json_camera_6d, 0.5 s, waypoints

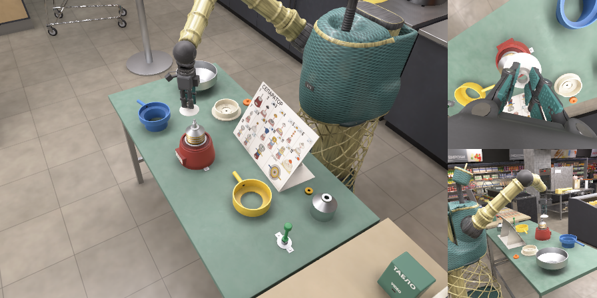R -147 -197 1466, -1 71 71, 22 -69 69, 21. Base. Camera 1192, 0 -70 -71
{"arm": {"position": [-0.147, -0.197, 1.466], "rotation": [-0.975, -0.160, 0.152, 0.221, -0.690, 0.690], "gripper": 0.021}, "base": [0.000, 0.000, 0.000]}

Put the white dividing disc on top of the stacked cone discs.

{"arm": {"position": [-0.125, -0.162, 1.449], "rotation": [-0.986, -0.116, 0.120, 0.167, -0.697, 0.698], "gripper": 0.012}, "base": [0.000, 0.000, 0.000]}
